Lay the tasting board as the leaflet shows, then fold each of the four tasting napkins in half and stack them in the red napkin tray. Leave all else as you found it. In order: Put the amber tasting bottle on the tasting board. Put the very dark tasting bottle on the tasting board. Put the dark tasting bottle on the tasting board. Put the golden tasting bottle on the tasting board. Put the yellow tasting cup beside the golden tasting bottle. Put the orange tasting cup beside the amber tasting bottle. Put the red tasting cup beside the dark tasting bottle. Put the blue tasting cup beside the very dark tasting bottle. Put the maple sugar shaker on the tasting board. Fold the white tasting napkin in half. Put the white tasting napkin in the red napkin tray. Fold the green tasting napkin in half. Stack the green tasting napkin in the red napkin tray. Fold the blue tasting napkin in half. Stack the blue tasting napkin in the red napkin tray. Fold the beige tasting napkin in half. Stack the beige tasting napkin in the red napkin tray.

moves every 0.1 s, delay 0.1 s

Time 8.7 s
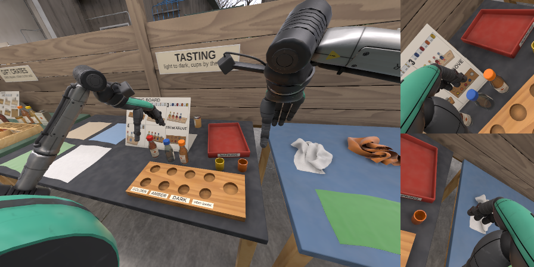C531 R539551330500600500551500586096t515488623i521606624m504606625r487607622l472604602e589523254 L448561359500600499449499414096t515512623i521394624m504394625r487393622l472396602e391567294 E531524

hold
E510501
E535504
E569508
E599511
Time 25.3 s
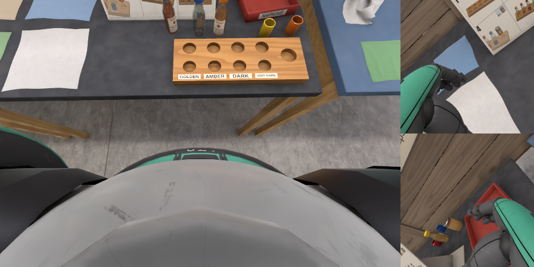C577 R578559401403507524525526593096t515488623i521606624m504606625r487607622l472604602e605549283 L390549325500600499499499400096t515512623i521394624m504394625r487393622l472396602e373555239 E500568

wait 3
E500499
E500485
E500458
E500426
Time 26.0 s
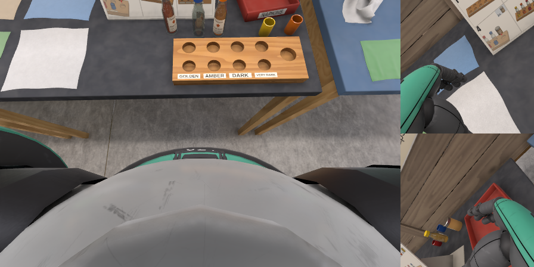C576 R578559401403507524525526593096t515488623i521606624m504606625r487607622l472604602e605549283 L390549324500600499500499400096t515512623i521394624m504394625r487393622l472396602e373555239 E500567

E500404
E500400
E500417
hold
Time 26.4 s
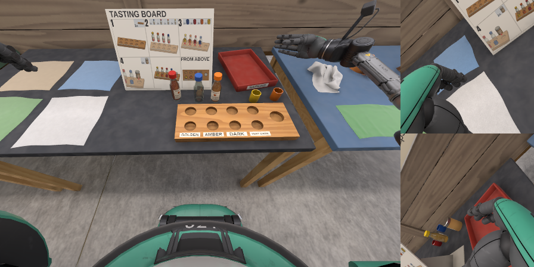C554 R578564396403507524525526593096t515488623i521606624m504606625r487607622l472604602e605554278 L390554319500600499500499400096t515512623i521394624m504394625r487393622l472396602e373560234 E500545

hold
hold
hold
hold
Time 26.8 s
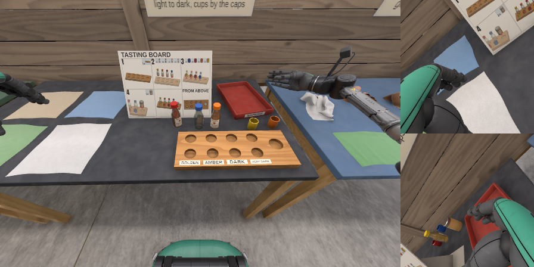C547 R578566395403507524525526593096t515488623i521606624m504606625r487607622l472604602e605556277 L390556318500600499500499400096t515512623i521394624m504394625r487393622l472396602e373562233 E500538

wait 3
Lr500504501
Li501500500m501500500r500524499l501512505
Li502500500m502500500r501557481l504543504
Li502500500r502559455l507562480
Lr503537450l505549456
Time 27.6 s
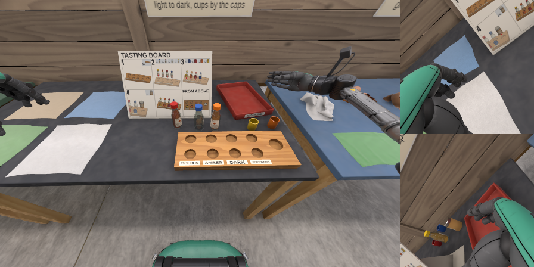C547 R578566395403507524525526593096t515488623i521606624m504606625r487607622l472604602e605556277 L390556318500600499500499400096t515512623i522395624m505394625r487424619l473414608e373562233 E500538

Lr501510468l502521458
Lr501501489l500501477
Ll501500495
L503499501t500497501i500507501m500504500r500499496l501499497
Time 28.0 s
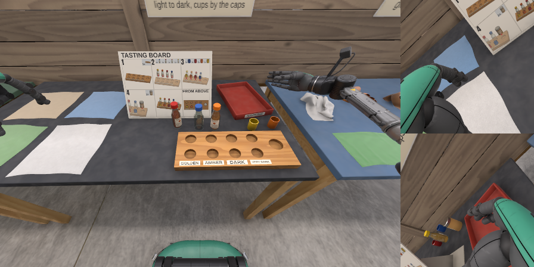C547 R578566395403507524525526593096t515488623i521606624m504606625r487607622l472604602e605556277 L390556318500600499500499400096t515512623i523394624m506394625r490460570l478462563e373562233 E500538

L512498506501501500500t500491501i500512501m500509500
L522497511502502500500t500488501i501514500m500512500
L528496515502503500500t500489500i501512500m500512500l500500499
L531496516502503500500t500489500i500511500m500512500
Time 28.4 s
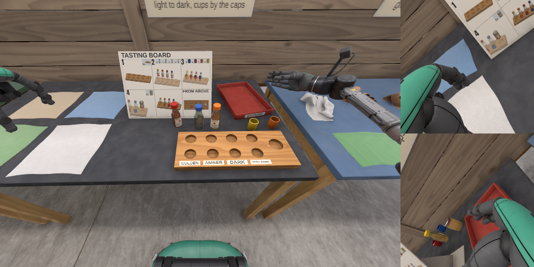C547 R578566395403507524525526593096t515488623i521606624m504606625r487607622l472604602e605556277 L395555320500600500498500400084t515504624i523407625m506402625r490459566l479461560e373559234 E500538

L533496517502503500500t500489500i500506500m500511500
L535497518503503499500t500493500i500504500m500505500
L537498519503504499500t500495500m500504500
L538498519503504499500t500496500i500503500
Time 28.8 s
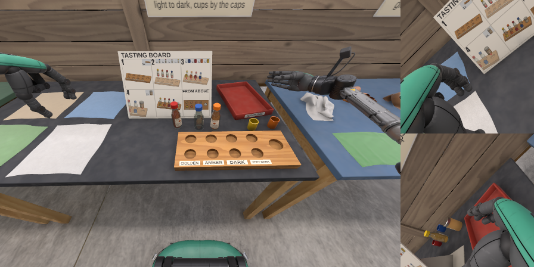C547 R578566395403507524525526593096t515488623i521606624m504606625r487607622l472604602e605556277 L408554328500600503494503400060t515491624i524417625m506416625r490459566l479461560e370544236 E500538

L538499519503503499500t499500500i500501500m500501500e509431505
L539500520504503499500t499500500m500501500
L540501521504504499500t500501500i500499500
L539500520503504499500
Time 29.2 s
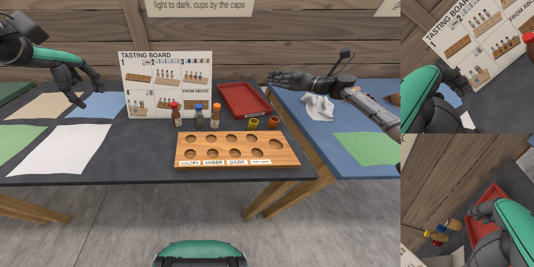C547 R578566395403507524525526593096t515488623i521606624m504606625r487607622l472604602e605556277 L424554336500600506489506401056t515489624i524419625m506417625r490459566l479461560e373515239 E500538

L538501519503504498500
L536501517503504498500
L534502516503503499500
L532502516503503499500t500499500
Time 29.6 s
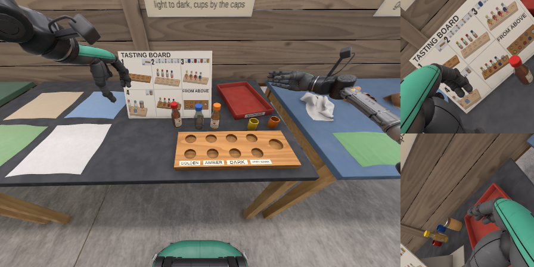C547 R578566395403507524525526593096t515488623i521606624m504606625r487607622l472604602e605556277 L440554344502600510483510402056t515489624i524418625m506418625r490459566l479461560e382500249 E500538

L530502514503503499500
L524501512503502499500
L513500506
hold
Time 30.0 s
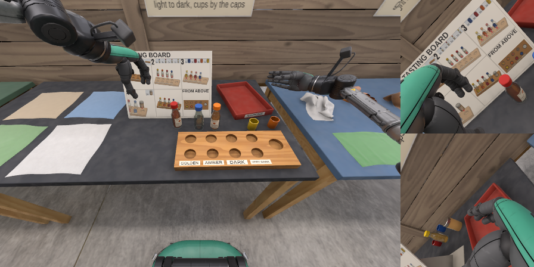C547 R578566395403507524525526593096t515488623i521606624m504606625r487607622l472604602e605556277 L452555350502599513480513403056t515489624i524418625m506418625r490459566l479461560e391493257 E500538

hold
L499500500500501500500
hold
R500500500 L500500500500500500500
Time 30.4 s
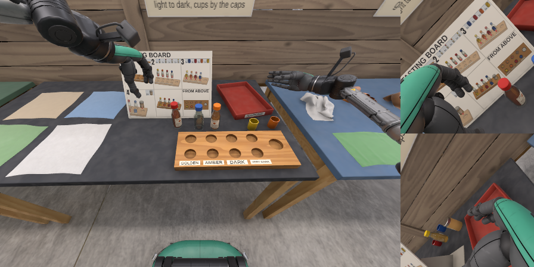C547 R578566395403507524525526593096t515488623i521606624m504606625r487607622l472604602e605556277 L453555351503599514479514403056t515489624i524418625m506418625r490459566l479461560e391493258 E500538

hold
hold
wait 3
Ri501500500r500487501l500497502
Ri502500500m501500500r500460494l502476507
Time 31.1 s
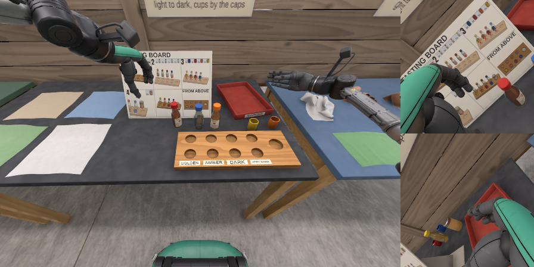C547 R578566395403507524525526593096t515488623i521606624m504606625r487606622l472604602e605556277 L453555351503599514479514403056t515489624i524418625m506418625r490459566l479461560e391493258 E500538

Ri502500500m502500500r502439468l506444494
Rm502500500r503450451l507440465
Rr502477458l504464454
Rr501496479l501492468
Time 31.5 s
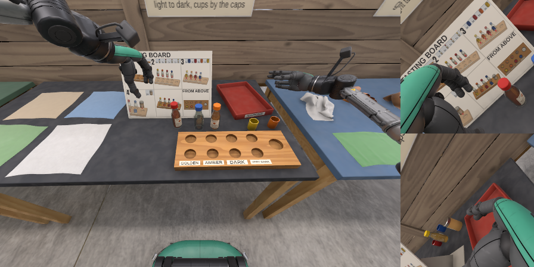C547 R578566395403507524525526593096t515488623i523606624m506606625r490541582l478540584e605556277 L453555351503599514479514403056t515489624i524418625m506418625r490459566l479461560e391493258 E500538

Rl500501486
Rt500501500i501497501m500499500r500500494l501501494
R496498497500499498500t500506501i500490501m500493500 L496499499500499500500
R491495494500498493500t500511501i500486501m500488500 L489498499500497500500
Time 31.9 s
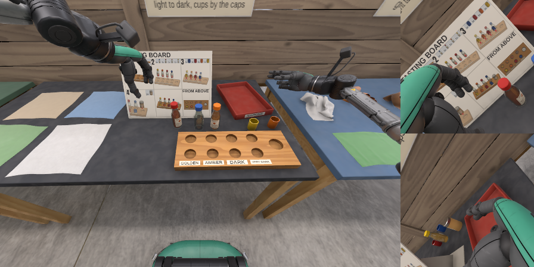C547 R578566395403507524525526593096t515489623i524604625m506606625r490540568l479539560e605556277 L453555351503599514480514403056t515489624i524418625m506418625r490459566l479461560e391493258 E500538

R488493491501497490500t500514501i500488500m500488500 L483498498500495500500
R486492490501497489500t500513500i500489500m500488500 L480497498501495500500
R485494490500496488500t500512500i500489500m500488500 L479497498501495500500
R484493490500496487500t500511500i500495500m500488500 L479497498500494500500
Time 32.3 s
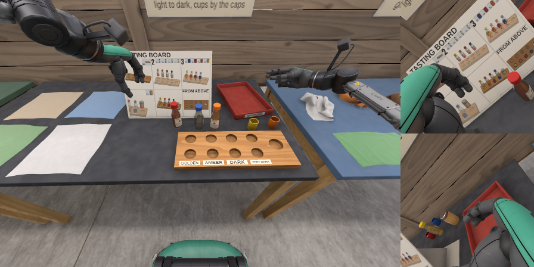C547 R572564391404521520525522594069t515505624i523587626m506590625r490540566l479539559e608553274 L446555350502599515486515402056t515489624i524418625m506418625r490459566l479461560e388495255 E500538

R483494490500496486500t500506500i500496500m500495500 L478498498500494500500
R482493490500496486500t500504500i500497500m500496500 L477497498500494500500
R481493489500496485500t500503500 L475497498500493501500
R479494489501496485500t500499500i500499500m500499500 L474497498500493501500
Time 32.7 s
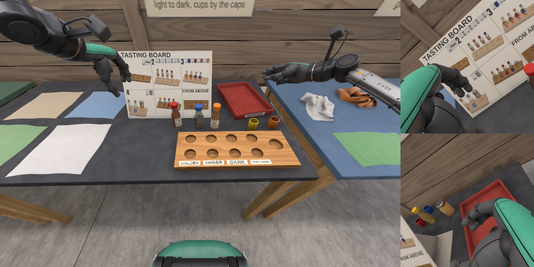C547 R565562387410540515523517596053t515513624i523580626m506581625r490540566l479539559e611548272 L436554350501599515495515401056t515489624i524418625m506418625r490459566l479461560e384498250 E500538

R478495489501496485500t500503500i500498500m500498500 L474497498500493500500
R478495489500496484500t500501500i500499500m500499500 L474496498501493500500
R477495489500495484500t500501500 L474497498501493500500
R476496489500495484500 L473497497500493501500
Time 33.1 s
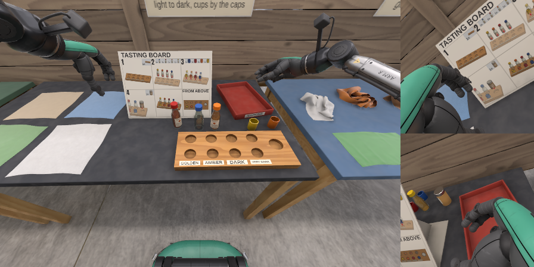C547 R556561382420560510521512597049t515515624i523579626m506579625r490540566l479539559e612542272 L425552349499599516505516401056t515489624i524418625m506418625r490459566l479461560e381501246 E500538

R476497489500495483500e496485506 L473496498500492501500
R476497490500496483500e494484508 L473497498500492500500
R475498490500496483500 L473497497500493500500
R474499490500495483500 L473496498501493500500
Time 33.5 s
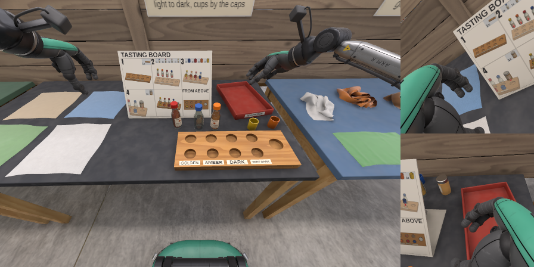C547 R547561377437577505517507598049t515515624i523579626m506579625r490540566l479539559e610537274 L413551348498599515516516403056t515489624i524418625m506418625r490459566l479461560e377505242 E500538

R474500491500495484500 L473497498501493501500
R475501491501495484500 L474497498500493501500
R475502492501496484500 L475497498500493500500
R475503492500496484500 L476497498500493500500
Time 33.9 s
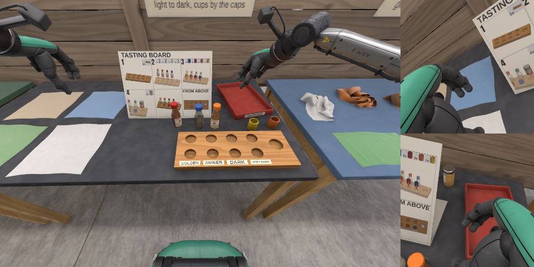C547 R537562373457590502511503599049t515515624i523579626m506579625r490540566l479539559e606532279 L402550347496599516526517405056t515489624i524418625m506418625r490459566l479461560e375510238 E500538

R476503492500496484500 L477497498500494500500
R476504492500496484500 L477497498500494501500
R477506493500496485500 L479497498500494501500
R478507494501496485500 L480497498500494500500
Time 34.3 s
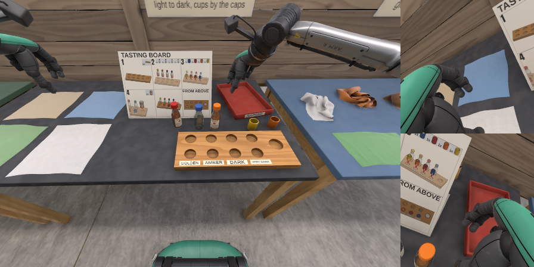C547 R527564370479598500506501600049t515515624i523579626m506579625r490540566l479539559e598528286 L392549346494599516535517408056t515489624i524418625m506418625r490459566l479461560e373514236 E500538

R480509495500496486500 L481498498501495500500
R480509495500496487500 L483498498501495500500
R483510495500497492500 L488498499
R487512496500499497500
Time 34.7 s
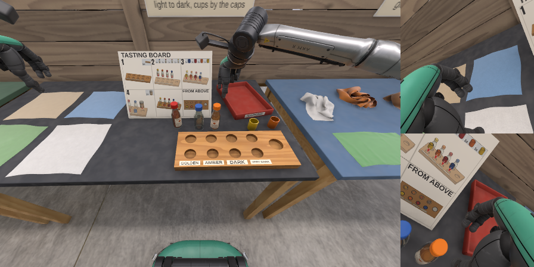C547 R519568368498600500500500600049t515515624i523579626m506579625r490540566l479539559e589525291 L384548346493598516541517411056t515489624i524418625m506418625r490459566l479461560e372517235 E500538

R491514497
R494514499
R497510499
hold
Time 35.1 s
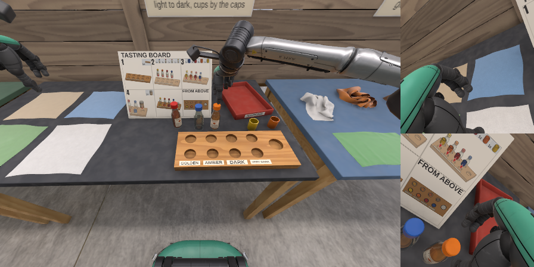C547 R516574367500600499500501600049t515515624i523579626m506579625r490540566l479539559e586527293 L384548346493598516542517411056t515489624i524418625m506418625r490459566l479461560e372517235 E500538

hold
hold
R500506500
R500512500
R500516500501500499500
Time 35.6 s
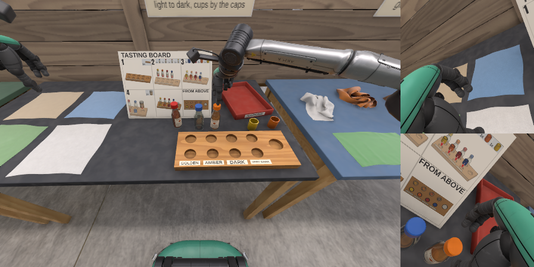C547 R515575367499600499500501600049t515515624i523579626m506579625r490540566l479539559e586528293 L384548346493598516541517411056t515489624i524418625m506418625r490459566l479461560e372517235 E500538

R500517500e499503501 L500500500
R499517500
R499514500
R500508500
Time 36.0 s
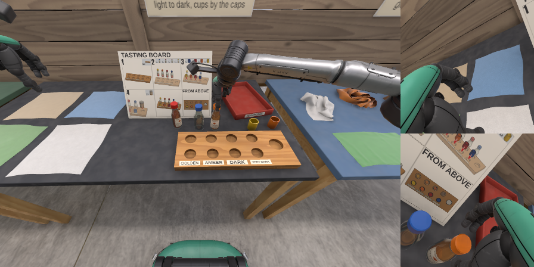C547 R515582367500600500500500600049t515515624i523579626m506579625r490540566l479539559e586529294 L384548346493598516541517411056t515489624i524418625m506418625r490459566l479461560e372517235 E500538

hold
hold
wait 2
Rt500505500i500495500m500495500
hold
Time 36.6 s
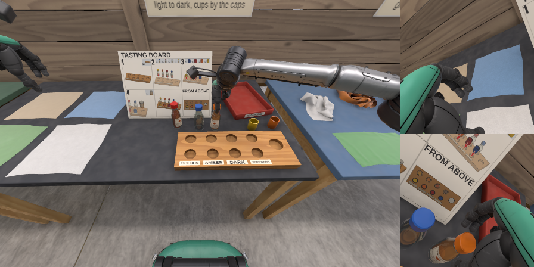C547 R515584367500600500500500600049t515515624i523579626m506579625r490540566l479539559e586530294 L384548346493598516541517411056t515489624i524418625m506418625r490459566l479461560e372517235 E500538

Ri500495500m500495500
Rt500504500i500494500m500495500
Rt500504500i500494500m500495500
Rt500504500i500494500m500495500
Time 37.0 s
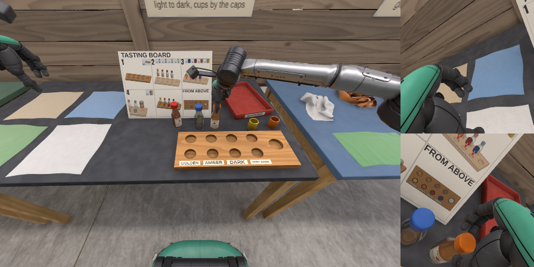C547 R515584367500600500500500600036t515521624i523571626m506572625r490540566l479539559e586530294 L384548346493598516542517411056t515489624i524418625m506418625r490459566l479461560e372517235 E500538

Rt500504500i500494500m500495500
Rt500504500i500494500m500495500
Rt500504500i500494500m500495500
Rt500502500i500494500m500499500
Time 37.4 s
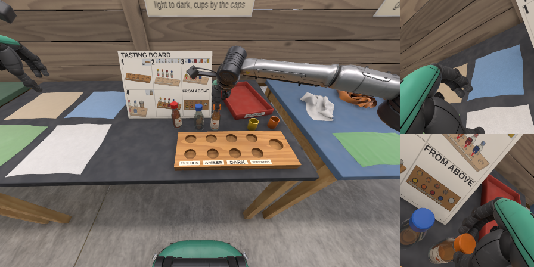C547 R515584367500600500500500600026t515525625i523564626m506566626r490540566l479539559e586530294 L384548346493598516541517411056t515489624i524418625m506418625r490459566l479461560e372517235 E500538

Rt500511497i499494498m500495498r500501499
Rt502523493i498490496m500490496r500500497l500500498
Rt502528491i498488495m500488495
Rt502521493i499490496m500490495r500500497l501500497
